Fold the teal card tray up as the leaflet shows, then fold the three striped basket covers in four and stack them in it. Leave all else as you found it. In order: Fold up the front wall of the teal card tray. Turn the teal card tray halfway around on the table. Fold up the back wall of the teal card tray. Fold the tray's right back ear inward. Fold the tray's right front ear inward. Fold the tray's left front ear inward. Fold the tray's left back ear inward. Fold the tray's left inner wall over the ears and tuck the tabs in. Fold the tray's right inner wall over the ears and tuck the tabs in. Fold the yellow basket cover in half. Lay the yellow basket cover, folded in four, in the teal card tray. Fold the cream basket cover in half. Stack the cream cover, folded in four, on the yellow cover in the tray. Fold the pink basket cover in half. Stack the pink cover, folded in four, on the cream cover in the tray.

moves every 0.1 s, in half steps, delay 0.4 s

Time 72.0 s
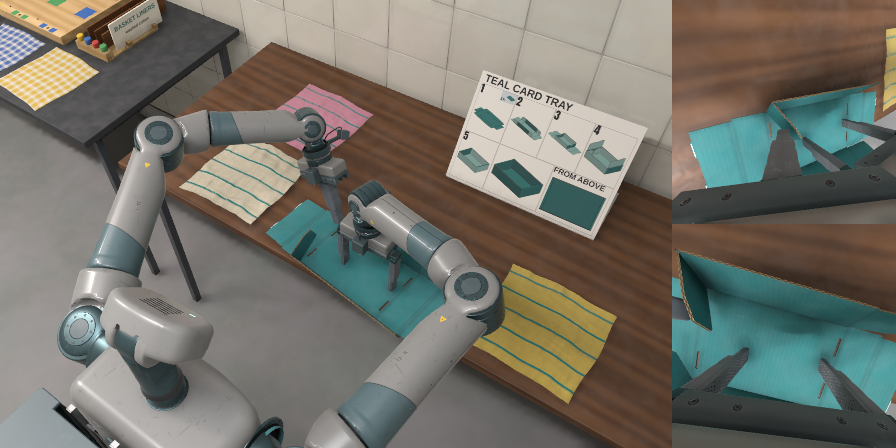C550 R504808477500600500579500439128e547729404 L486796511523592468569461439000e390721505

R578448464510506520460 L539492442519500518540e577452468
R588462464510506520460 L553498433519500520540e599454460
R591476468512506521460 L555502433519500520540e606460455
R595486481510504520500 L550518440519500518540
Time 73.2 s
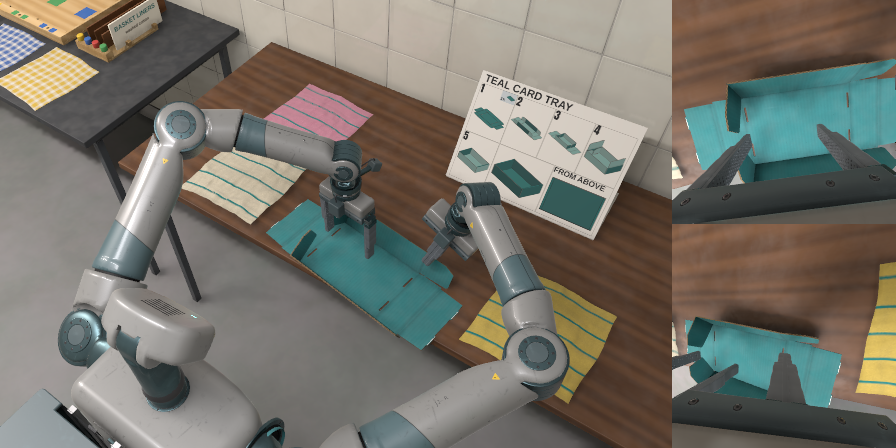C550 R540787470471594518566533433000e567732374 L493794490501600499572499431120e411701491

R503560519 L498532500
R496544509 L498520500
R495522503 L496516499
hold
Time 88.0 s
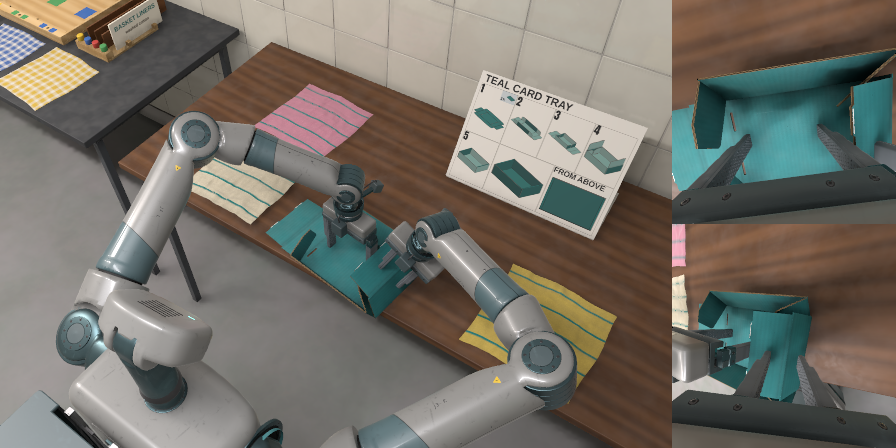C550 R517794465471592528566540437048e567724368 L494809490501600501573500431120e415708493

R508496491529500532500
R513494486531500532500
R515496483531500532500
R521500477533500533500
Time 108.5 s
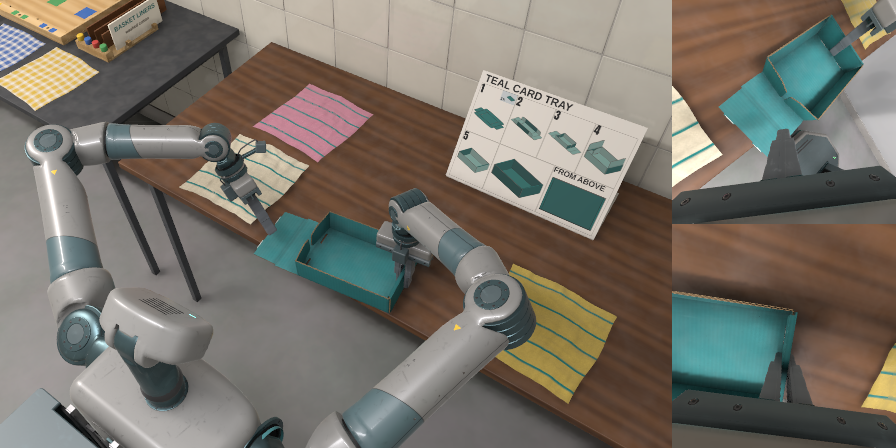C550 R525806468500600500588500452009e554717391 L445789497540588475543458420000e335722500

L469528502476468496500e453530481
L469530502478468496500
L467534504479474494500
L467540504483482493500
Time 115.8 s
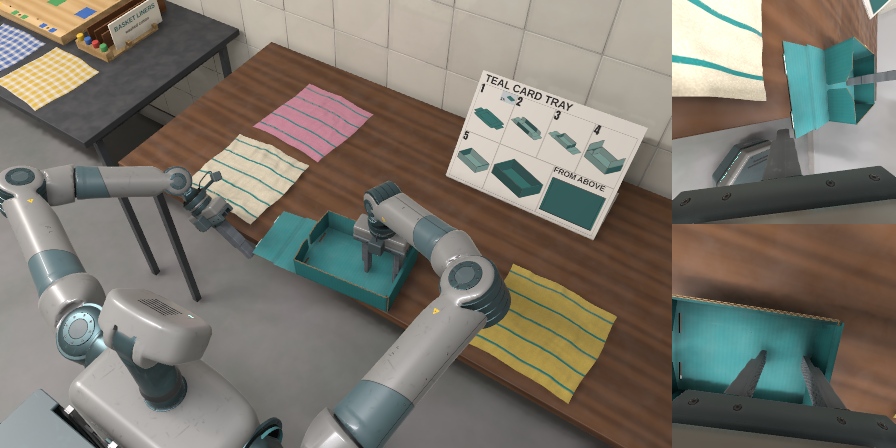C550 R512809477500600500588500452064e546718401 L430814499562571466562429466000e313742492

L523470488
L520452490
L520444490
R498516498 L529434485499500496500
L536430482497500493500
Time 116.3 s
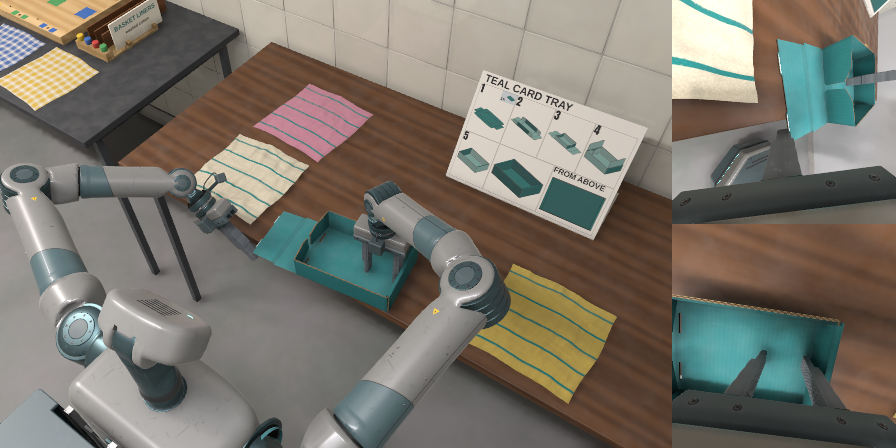C550 R513809476500600500588500452064e546718401 L433814497562571466563430467000e315741493

L546426480492500486500e515482507
L558432482491500482524
L567450492486500477500
L568468505485500473540
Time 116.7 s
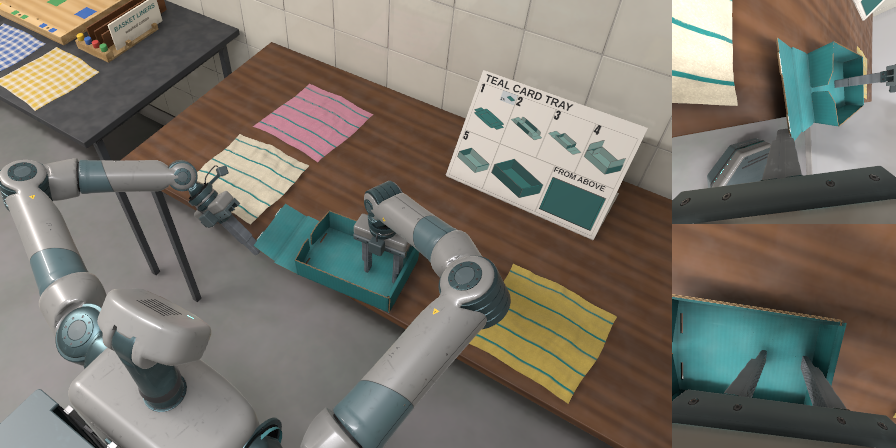C550 R513809477500600500588500452063e546718401 L436805496562571466562429467000e316739493

L570488519484500468524
L571498525484498468500e540564526
Re501510504 L574502528485498471500e546578527
L573500524485498473500e549582523
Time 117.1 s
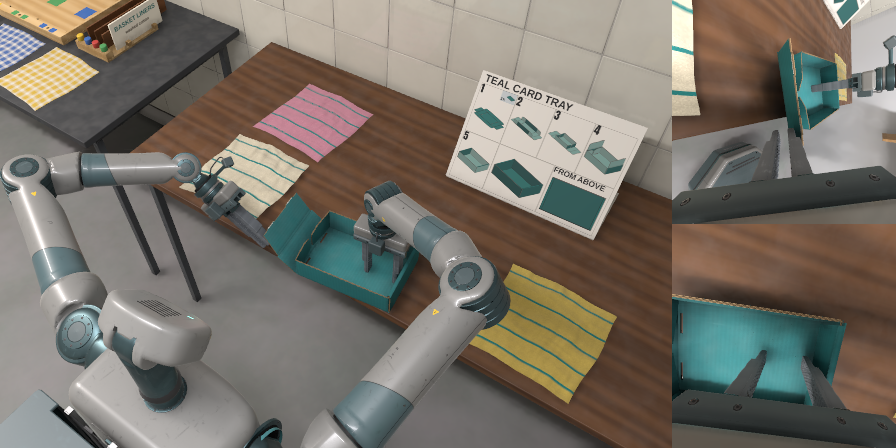C550 R513809477500600500588500452063e546719401 L445794493568563463555422470024e319737495

L566500516488500477500e545574519
L556498506491498484500e538562513
L543494498496498491500e531540510
L534490490e521526506
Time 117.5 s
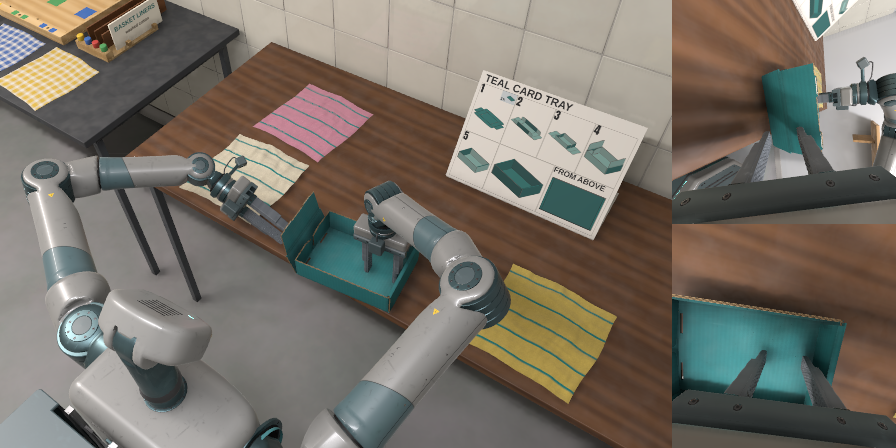C550 R513809477500600500588500452063e546718401 L455793496577548458542412477048e326746499

L527488487e517516505
L525490484e517512505
L523492486e517510505
L521494486502500502500e517508505
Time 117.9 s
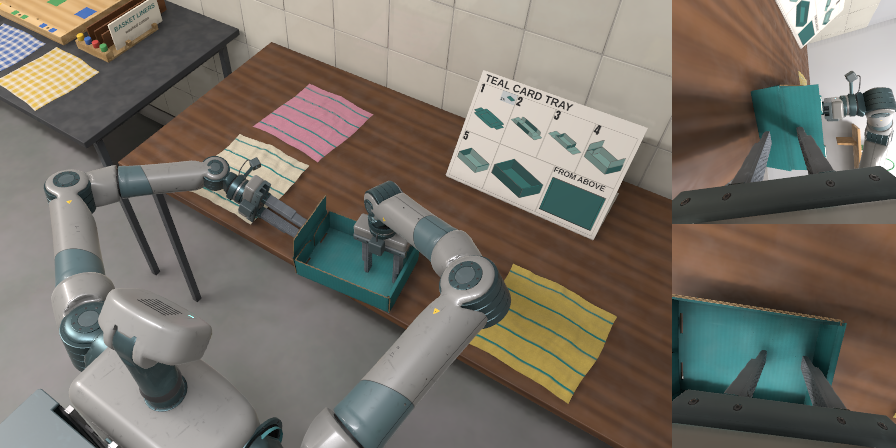C550 R513809477500600500588500452063e546718401 L466793499582535455531406483048e332757502

L517498487508502514500e524480511
L515502486515502527500e536444517
L517504487520502536500e545424519
L517504487523500541500
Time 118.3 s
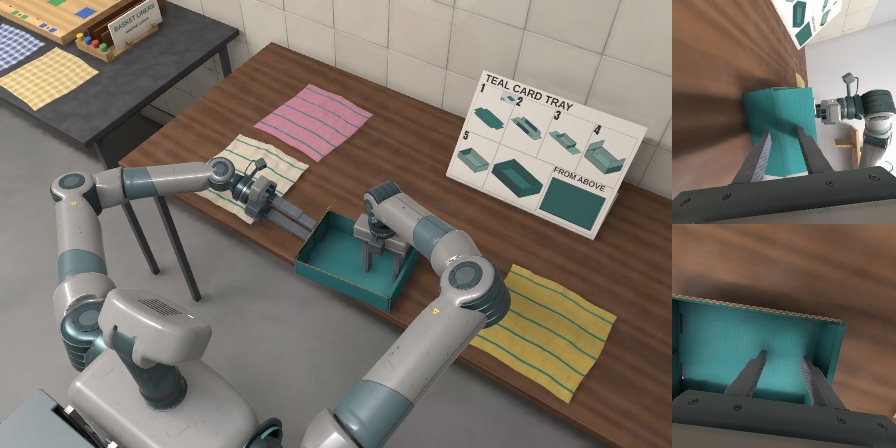C550 R513809477500600500588500452063e546718401 L471791498583534455530406484047e335759503

L517506487523500541500
L514508488521500539500
L512506492515500527500
hold
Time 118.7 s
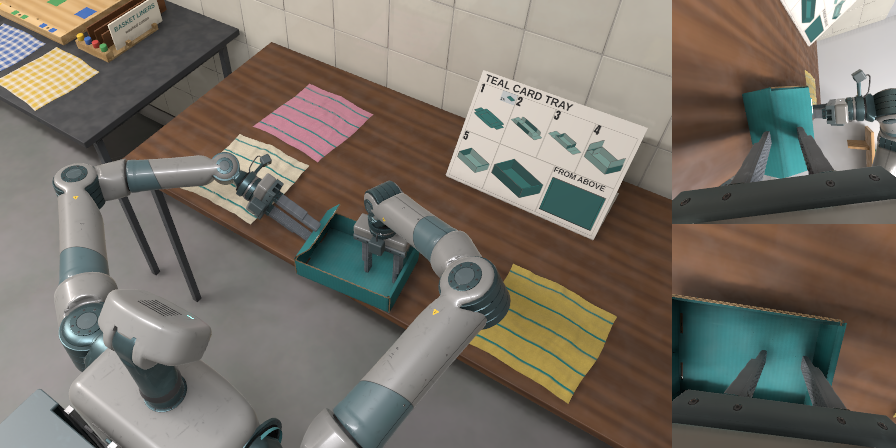C550 R513809477500600500588500452063e546719401 L472792497577547458541412477048e338752505

hold
hold
hold
L507506493506500511500
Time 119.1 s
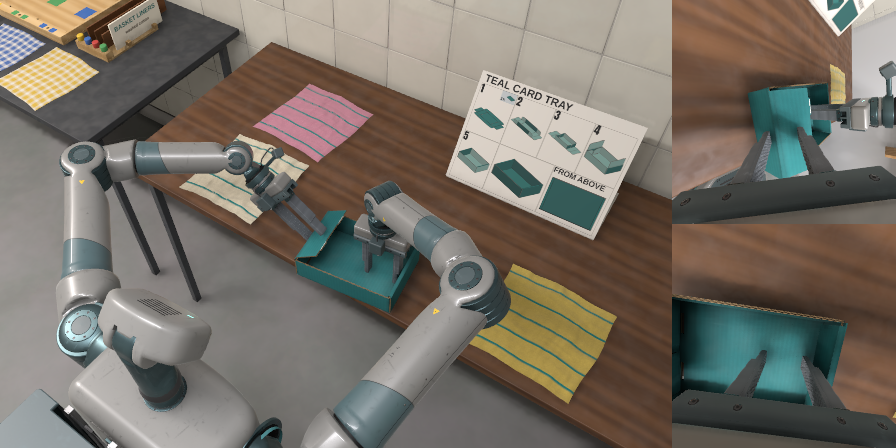C550 R513809477500600500588500452063e546718401 L474792496564568465560427468049e347739507

L507508493514500525500
L510512492520502536500e575428502
L510514492521500539500e584428499
L509516494523500541500e590432497
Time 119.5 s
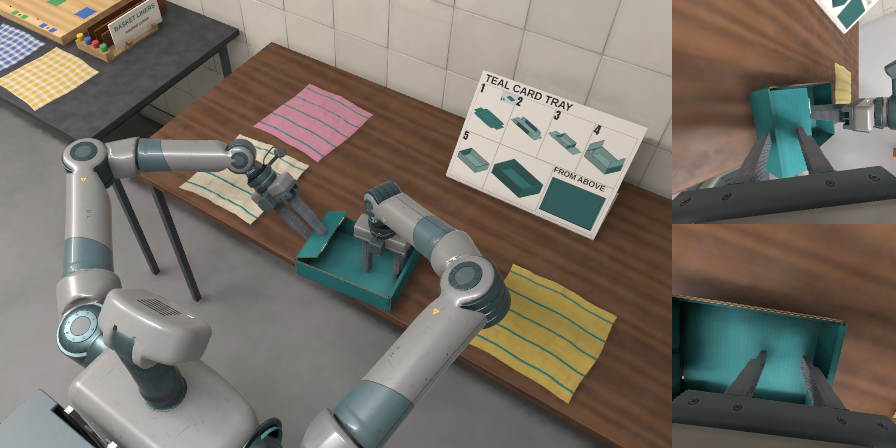C550 R513809477500600500588500452063e546718401 L474792496563570466562429467049e348737507

L507520493523500541497e595440493
L507524495523500541500e600442488
L505532495521500539495e603450485
L505538497520500536500
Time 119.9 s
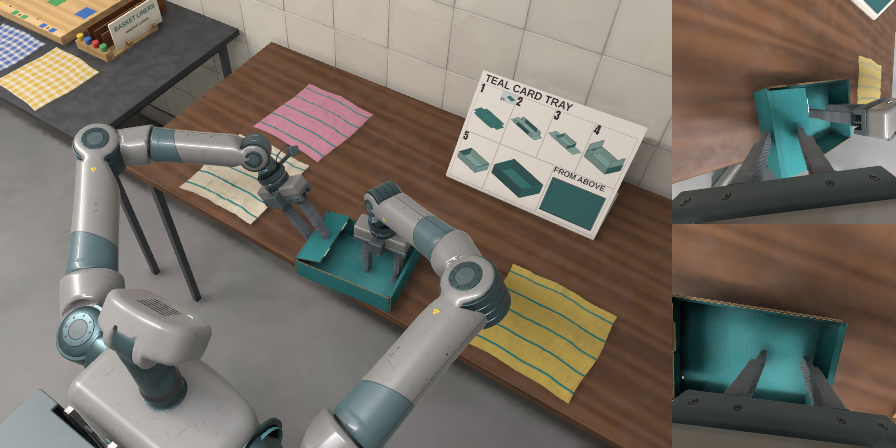C550 R513809477500600500588500452063e546718401 L474794496546585475575447460049e358727507

L503542496520500534494
L500544498516500532500
L500544498515500527490
L500544500510500520493
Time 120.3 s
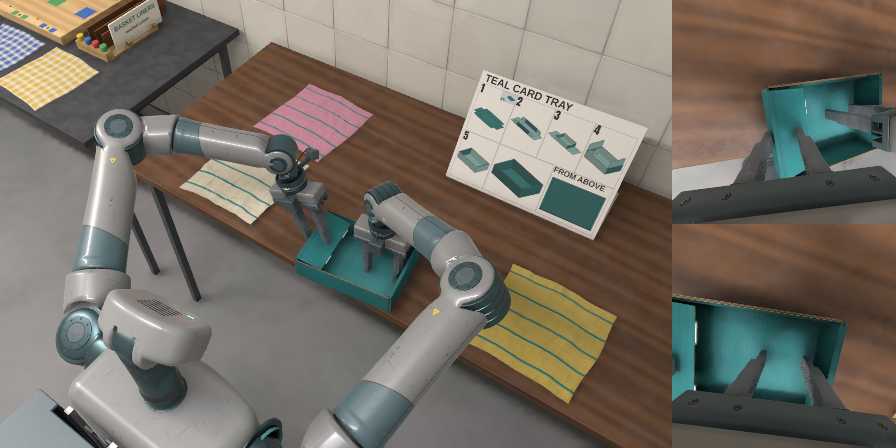C550 R513809477500600500588500452063e546718401 L474797495523596487585473454044e374716505

L500538498508500512500
L500530498503500505500
hold
hold
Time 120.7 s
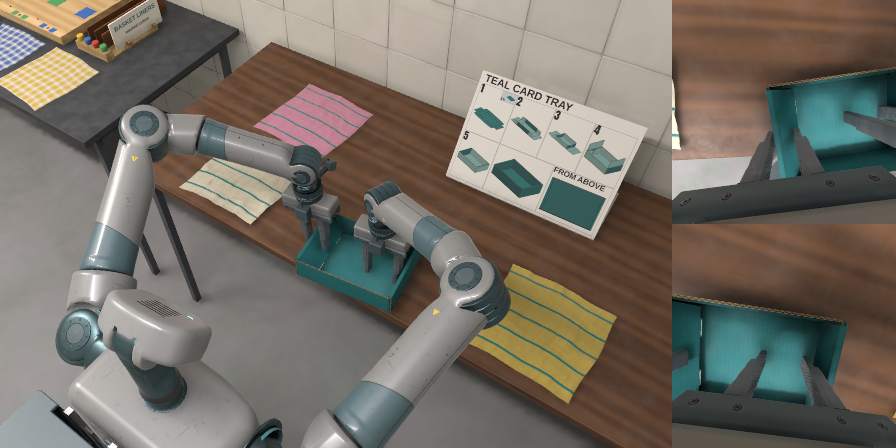C550 R513809476500600500588500452063e546718402 L474802496504600498588496452033e389711502

hold
hold
hold
hold
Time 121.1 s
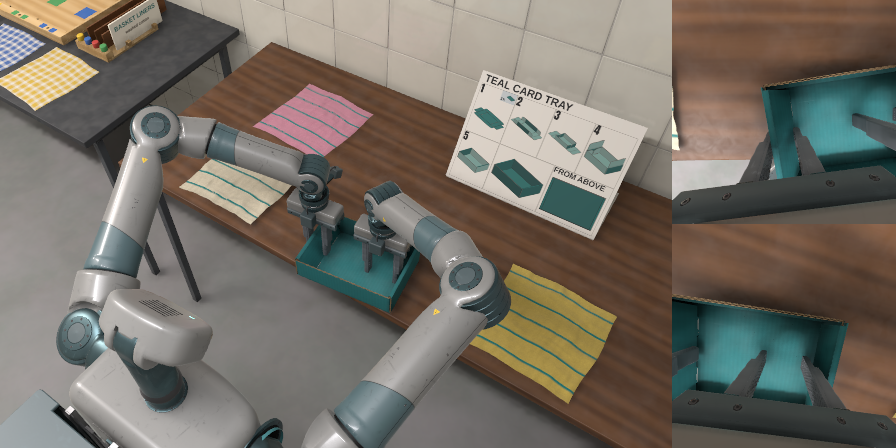C550 R513809476500600500588500452063e546718401 L474806496500600501588501452035e394711501

L498502502500500500490
L493500503500500500490
L493498503498500500490
L491496504500500500490
L489496506500500502490
L489494506502500502490
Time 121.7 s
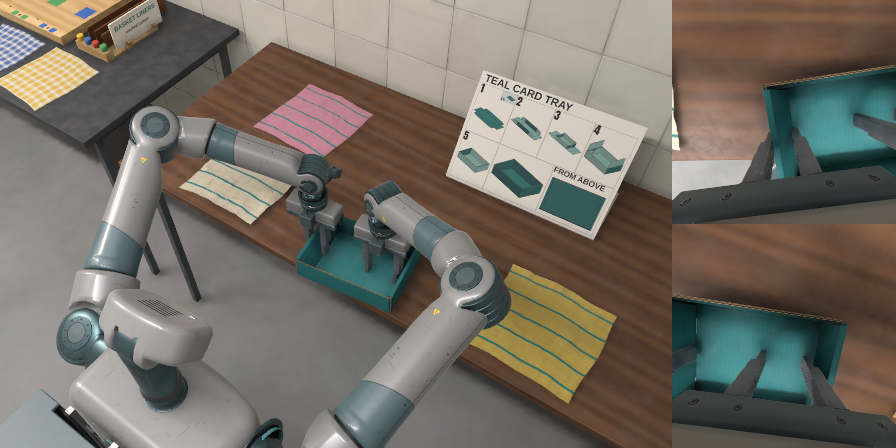C550 R513809477500600500588500453064e546718401 L473806496500600500588500452028e393712501

L489494504501500504490
L491494504501500504490
L493496503501500504491
L496498501502500502493
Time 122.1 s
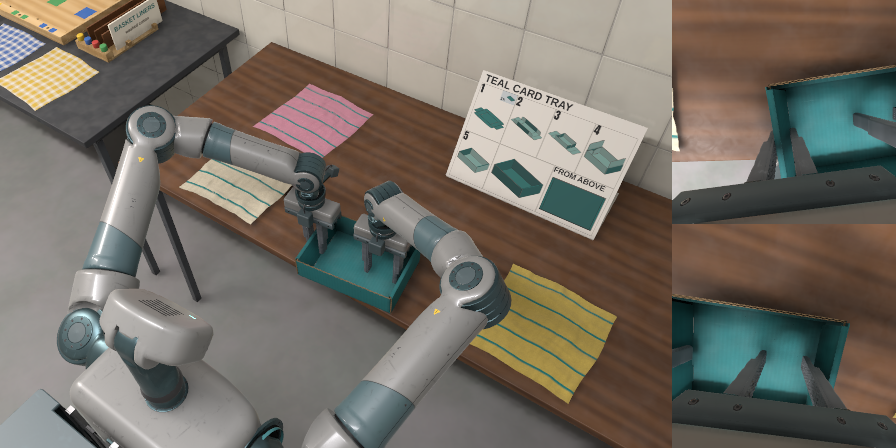C550 R513809477500600500588500453064e546718401 L473806496502600499588498452021e391712502

L498498500502500502494
L500498500502500502495
L500498500502500500495
hold
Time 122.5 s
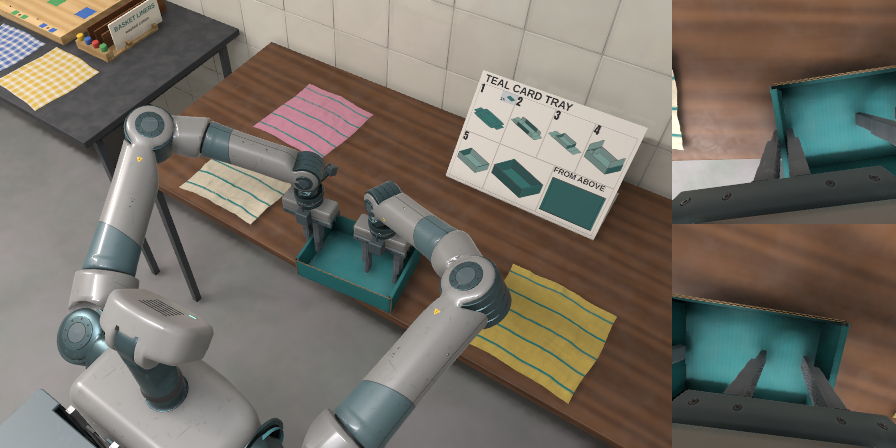C550 R513809477500600500588500453064e546718401 L472805497501600499588499452012e390712502

hold
R498490498 L500498498
R496464497 L503498496
R496436497 L503498496500500500500
R498414498500502500500e492458488 L501498496
R509406498500510500500e490454488
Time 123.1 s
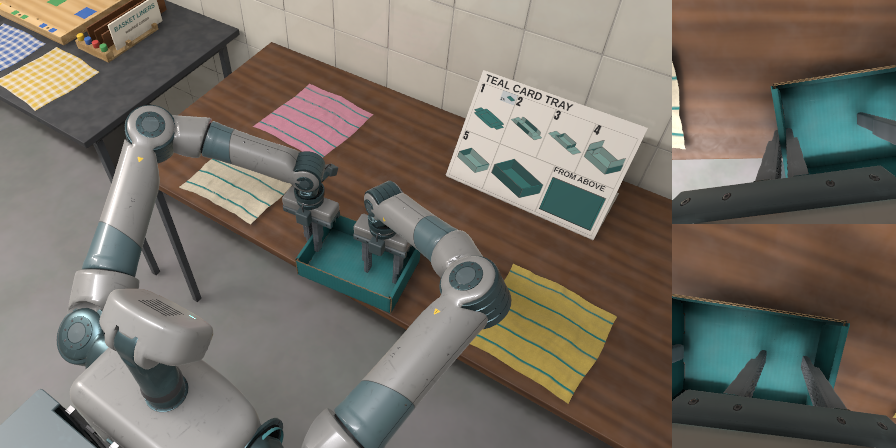C550 R513809477500600500588500453064e546718401 L471805497500600500588500452009e391712502

R516404499500520500500e488452486
R523416496500528500500
R526434493500534500486
R525452488500536500500 L501498504
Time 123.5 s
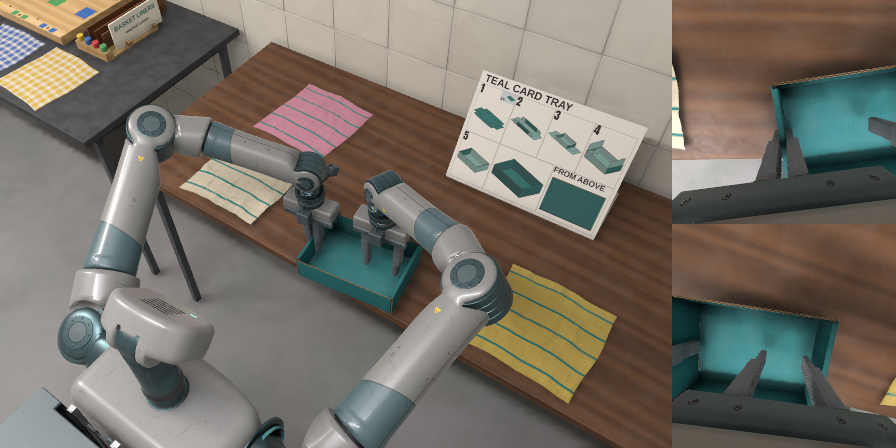C550 R512799476500600500588500452064e545714400 L472805497500600500588500452009e391711502

R525466486500540500500 L506498511500502500500
R524472482500542500500 L514498523500506500500e514506501
R526474480500544500500 L520498532500508500500
R526476478500544500500 L526498544500510500500
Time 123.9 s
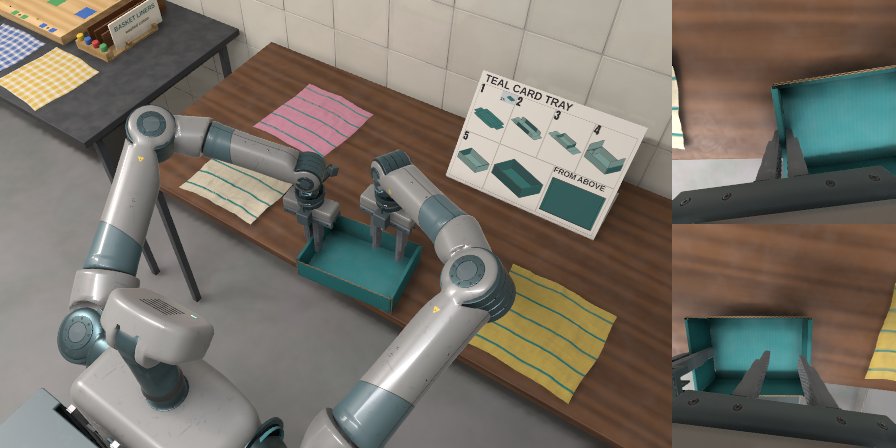C550 R516786476499600500580500440051e544706396 L472805497500600500588500452009e391711502

R527476477500546500500 L531498551500512498500
R528478473498546500500 L532498555502512498500
R528480471498546500500e505480474 L531498553502512498500
R528480469500546500500 L527498542502510500500
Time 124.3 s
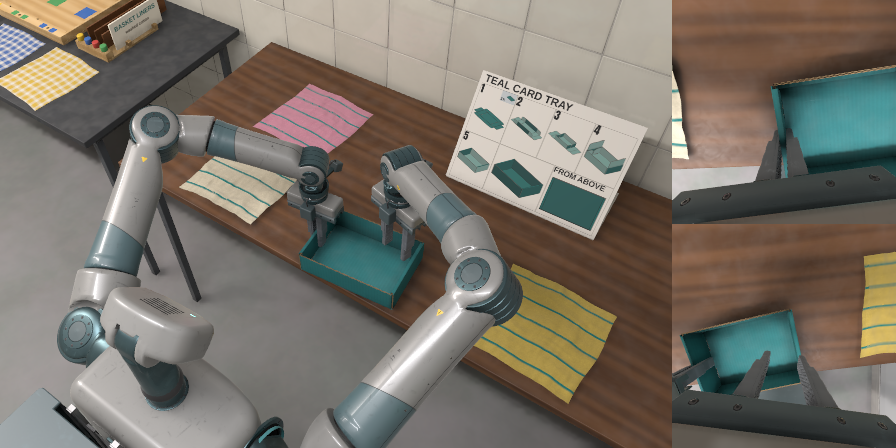C550 R521780473499600500560500420050e545702393 L474805502499600500586500449009e393712502

R529482467500546500500 L519500530500508498500
R531482465500546500500 L511504516
R531484463500546500500 L503508507
R532486461500544500500 L500512502
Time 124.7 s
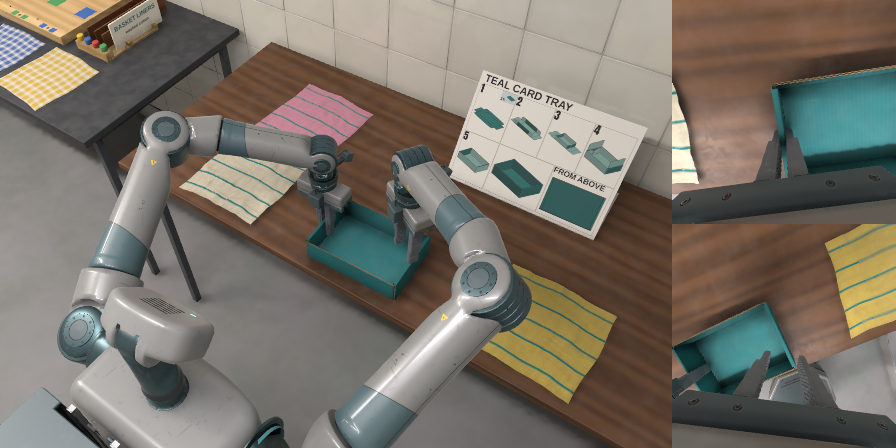C550 R526777469499600500536500407050e547699388 L480805511500600500582500443009e397716502

R532488461500544500500 L500516500
R532492459498544500500e509486465
R532494459498542500500 Le506506499
R532492459498542500500 L500516500500500500500
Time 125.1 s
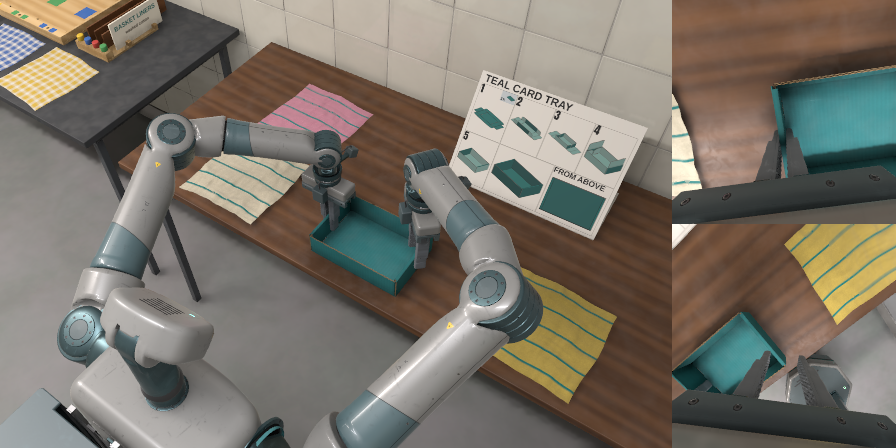C550 R530774464499600500512500401050e549695381 L482805514500600500581500441009e399718502

R532494457500540500500
R532494457500538500500
R530496459500536500500
R528496458500536500500
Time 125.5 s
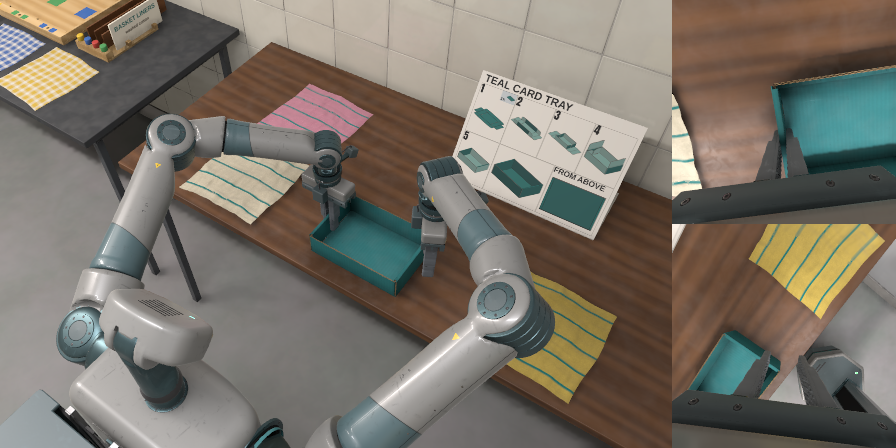C550 R536772457499600500485500401050e551692374 L482805514500600500581500441009e400718502

R528498458498534500500e523514462
R528498460498532500500
R525500462500530500500
R517500475500520500500
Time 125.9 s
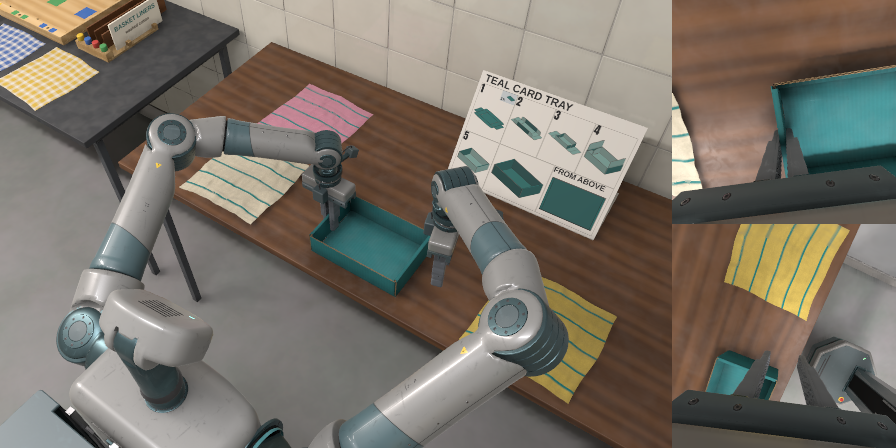C550 R542772450499600500463500407050e553691366 L482805514500600500581500441009e400718502

R507498487
hold
hold
hold
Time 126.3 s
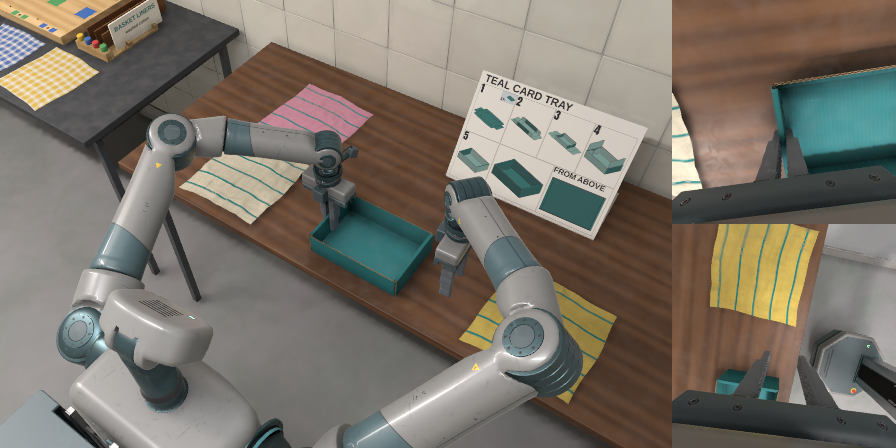C550 R547772442499600500443500418050e557692359 L482805514500600500581500441009e400718502

R500500500
hold
R500500502
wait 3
L500508498
L503500496500500500517
L505496495
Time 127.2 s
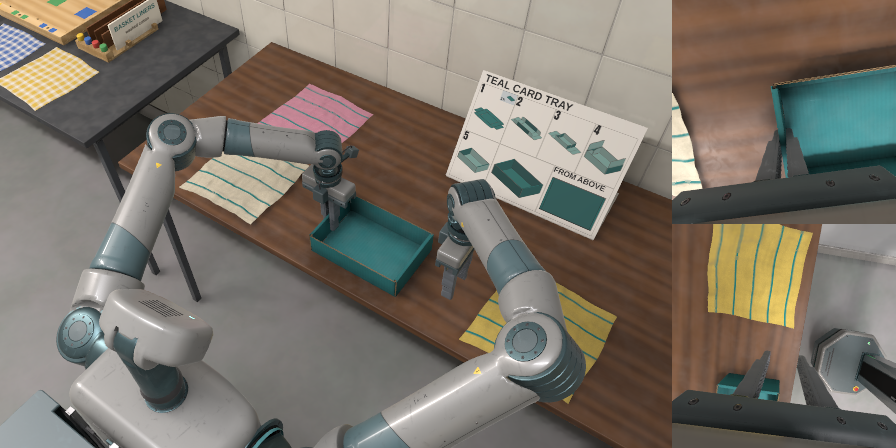C550 R548771441499600500442500419050e557692357 L482805514500600500581500441009e400718502

L507496493
L503492493
R496498497
hold
hold
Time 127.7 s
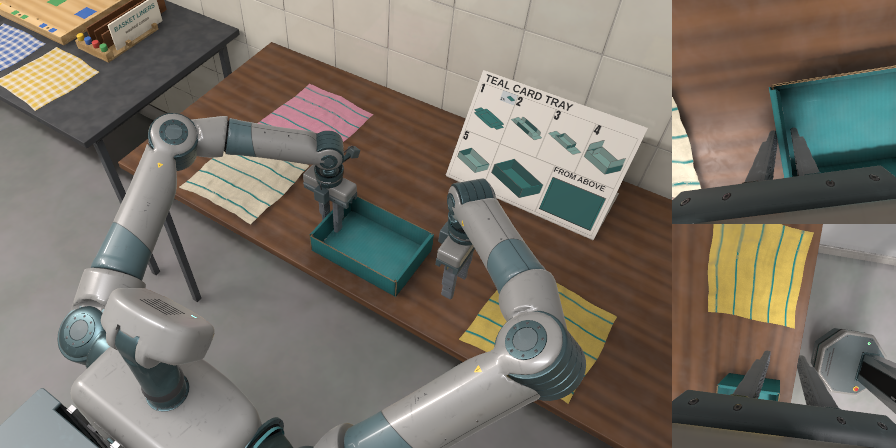C550 R548772442499600500442499419050e557692357 L483806514500600500581500441026e401717502

hold
hold
hold
hold
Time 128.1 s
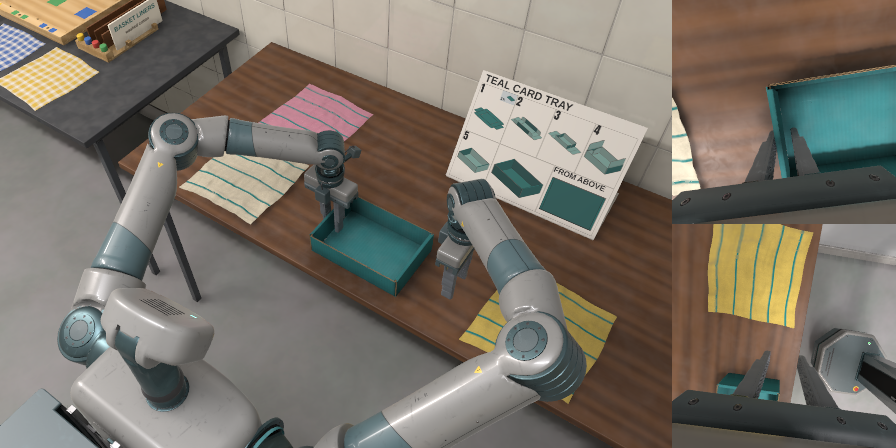C550 R548772441499600500442500419050e557692357 L483805513500600500581500441026e401717501

hold
L496500499
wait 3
L498484500
L498468500
L498450500
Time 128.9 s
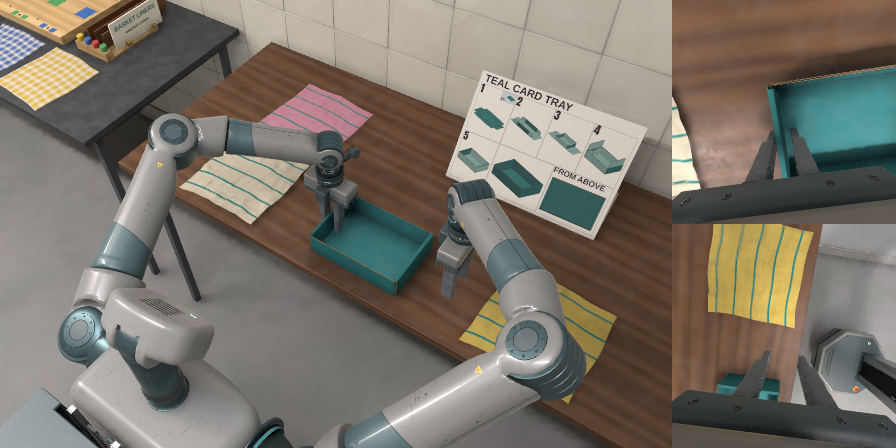C550 R548772442499600500442500419050e557692357 L483805513500600500581500441026e401717502

L496444499
L498442500e500474490
L500448498
L512464490
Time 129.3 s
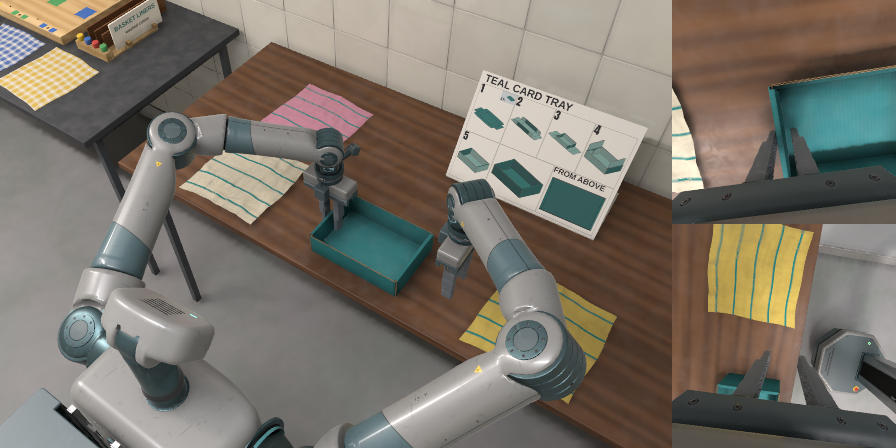C550 R548772442499600500442500419050e557692357 L483803513500600500581500441026e400716501

L520482481
L517498483
L510506492
L503508496
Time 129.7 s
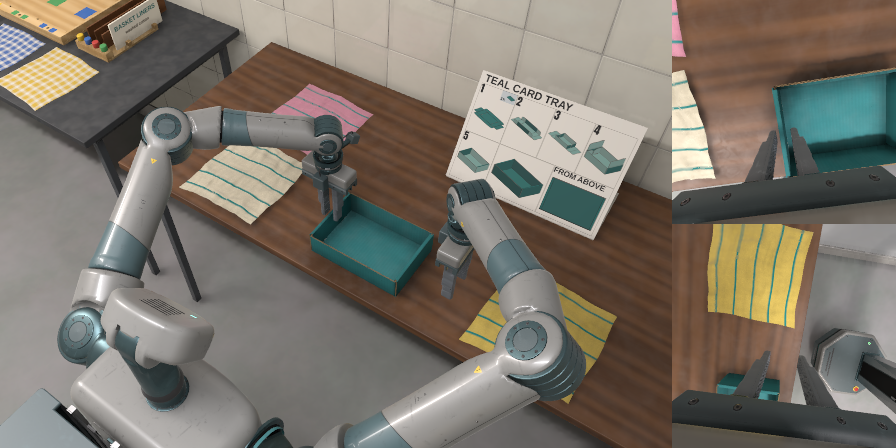C550 R548772442499600500442500419050e557692357 L483793513500600500581500441026e399712500

L498508500
hold
hold
hold
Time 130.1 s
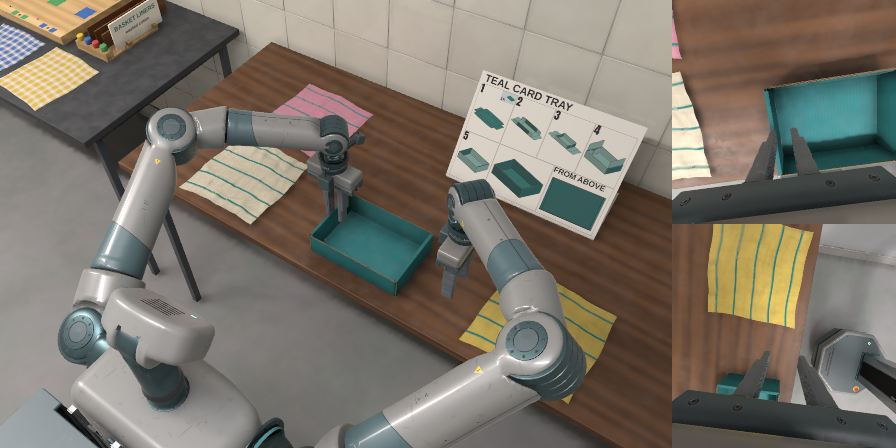C550 R548772442499600500442500419050e557692357 L486792511500600500581500441026e402711499

L498508500
L498510500
L496514499
L496516499
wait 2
L496518499
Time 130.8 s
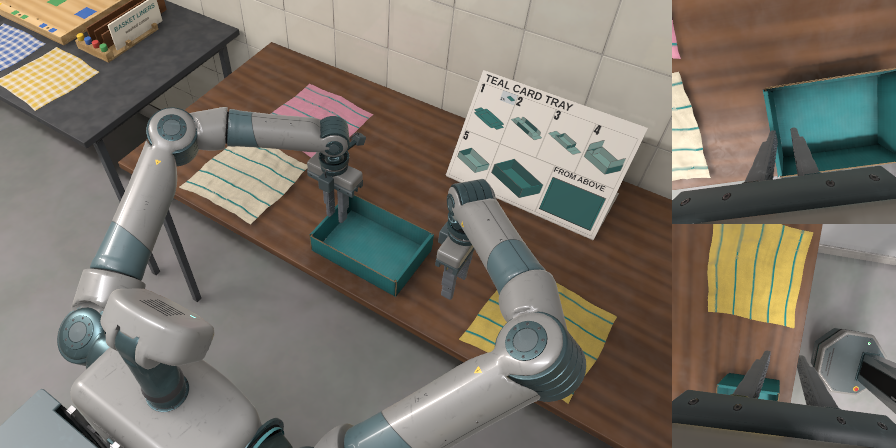C550 R548772442499600500442500419050e557692357 L486793511500600500581500441026e403711499

hold
L496520499
hold
L496522499
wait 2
R481498525503500505480 L496504499
R464500550508500512500 L496488499
R448502572511500516500 L496482499495500493500
R443502577513500519500e495518550 L494480501492500488500e474498507
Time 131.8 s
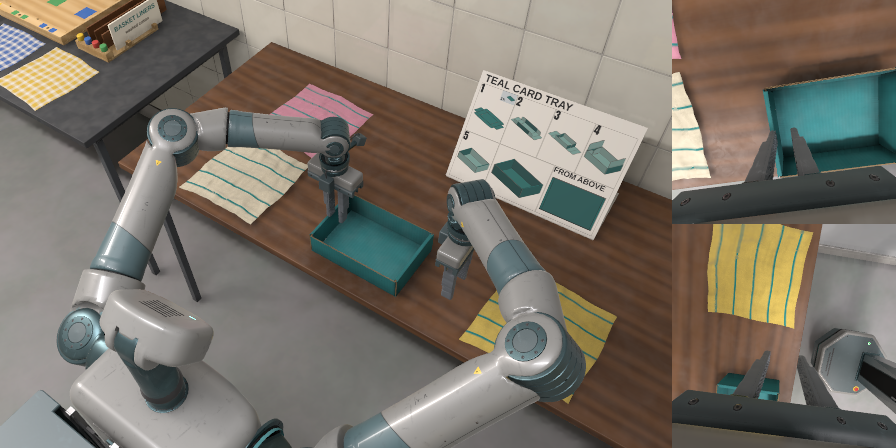C550 R548772441499600500442500419050e557692358 L486793511499600501581501441026e403712499

R438504580517500519500 L489484504489500484500
R436506584517502519500 L482490509486500479500
R432510589518502522500 L479498514482500476500
R432514593518500524500 L477500516482500474500
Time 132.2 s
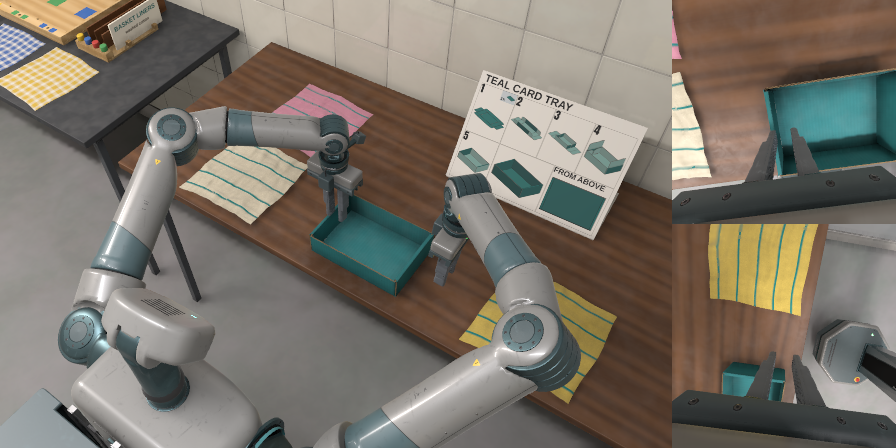C550 R543772448494600503442499419030e557694362 L486792511500600500581500441026e402711499

R430518593520500526500e497544558 L479500514482500474500
R430520591520500526500e498548557 L482500511482498476500
R426528590520500524500 L487504506482500478500
R425536588520500524500 L491508504484500479500
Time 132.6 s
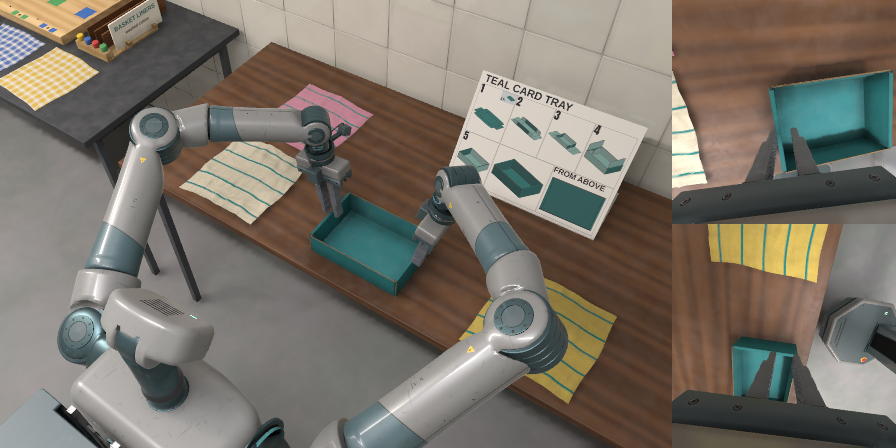C550 R531774465481597514441500419030e556698370 L483790513513599491580484442026e393713502

R425548586520500526500 L494514501487500481500
R426554582520500526500 L496516499490500486500
R427558576520500526500 L498512498
R428558570520502524500e495580548 L500506498
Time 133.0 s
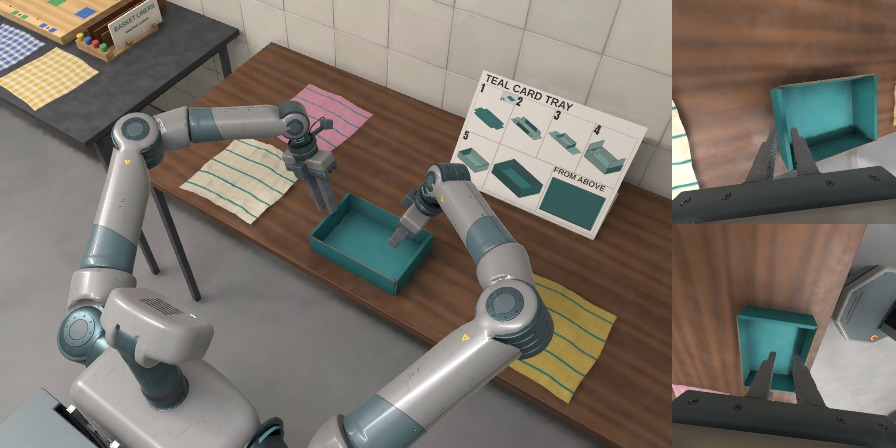C550 R519778481466591523441499419030e555705380 L480791515527594480576467444026e381720506

R433560563515502517500
R435560555510500510500
R438560547505500505500
R442560540
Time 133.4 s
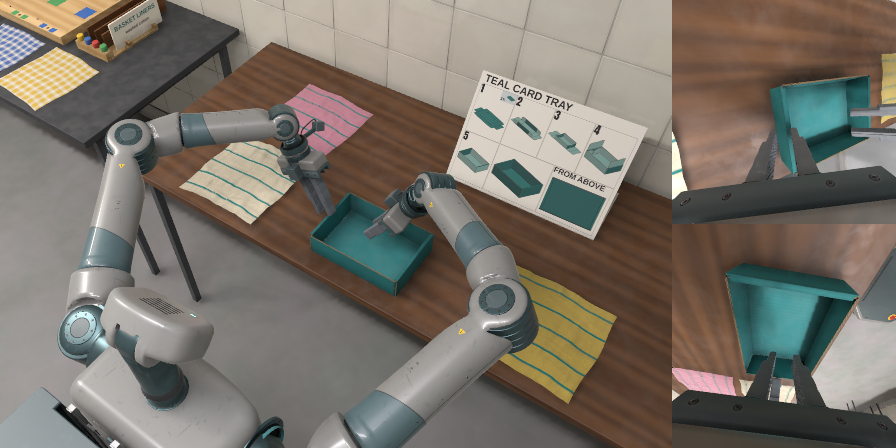C550 R506788495453582533442499419030e555718389 L480793516534591475573458446026e375726508

R442552536 L500502498
R449542533 L500504498
R463524524 L501506496
R482512511
